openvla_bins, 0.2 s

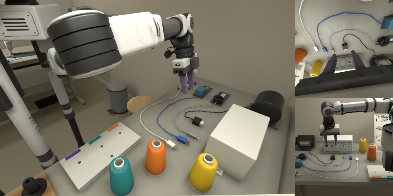R 160 -41 570, 21 90 39, 62 -43 66, 46. Base. Camera 436, 1 -83 -56

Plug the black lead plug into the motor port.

145 154 133 128 128 128 106 128 128 128
